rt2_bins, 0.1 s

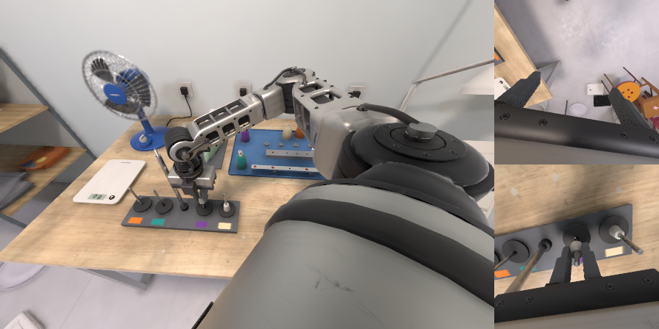R 383 -197 91, 2 -3 -100, -82 -58 0, 17. L 400 366 396, 0 0 -100, 0 100 0, 110. Base. Head -51 45. Camera 91 -63 521, 44 -55 -71, -78 -63 0

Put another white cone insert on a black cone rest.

0 128 128 120 128 128 128 254 128 128 128 128 128 128 0 128 128 128 128 128
